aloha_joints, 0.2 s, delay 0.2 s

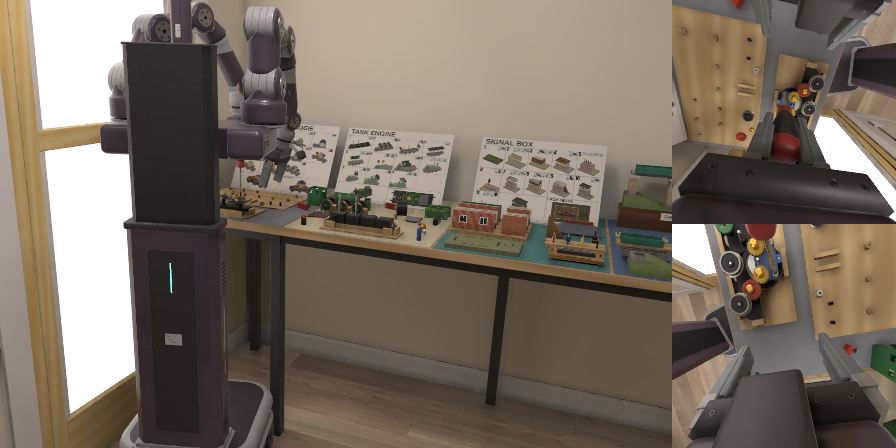R joints 4 -2 92 68 45 24 -120, 368 -147 113, 9 29 -95, 96 -28 0, 94. L joints -32 30 31 86 0 35 105, 408 -31 198, -1 1 -100, -96 30 1, 30. Torso joints 825. Base. Camera -1618 -545 507, 96 8 -26, 9 -100 3
[-0.563, 0.517, 0.538, 1.494, 0.000, 0.606, 1.833, 0.32, 0.076, -0.027, 1.599, 1.189, 0.791, 0.426, -2.091, 1.00, 0.825, 0.000, 0.000, 0.000]

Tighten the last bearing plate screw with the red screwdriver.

[-0.570, 0.527, 0.537, 1.486, -0.013, 0.603, 0.902, 0.22, 0.076, -0.025, 1.596, 1.189, 0.789, 0.427, -2.089, 1.00, 0.824, 0.000, 0.000, 0.000]
